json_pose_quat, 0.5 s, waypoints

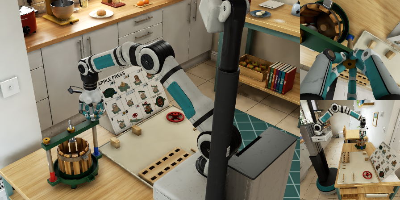R 713 32 265, 0 0 -100, -44 -90 0, 21, tips 0 -19 146, 15 -11 145, 14 11 145, -5 18 146, -19 -1 145. Base. Camera -503 912 1251, 60 -61 -52, -72 -70 0
{"arm": {"position": [0.713, 0.032, 0.265], "rotation": [0.001, -0.975, 0.223, 0.001], "gripper": 0.021, "thumb": [0.000, -0.019, 0.146], "index": [0.015, -0.011, 0.145], "middle": [0.014, 0.011, 0.145], "ring": [-0.005, 0.018, 0.146], "little": [-0.019, -0.001, 0.145]}, "base": [0.000, 0.000, 0.000]}

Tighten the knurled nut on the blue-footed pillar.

{"arm": {"position": [0.714, 0.032, 0.267], "rotation": [0.001, -0.973, 0.229, 0.001], "gripper": 0.006, "thumb": [0.001, 0.001, 0.134], "index": [-0.003, 0.014, 0.128], "middle": [-0.010, 0.001, 0.130], "ring": [-0.006, -0.016, 0.127], "little": [0.012, -0.012, 0.127]}}
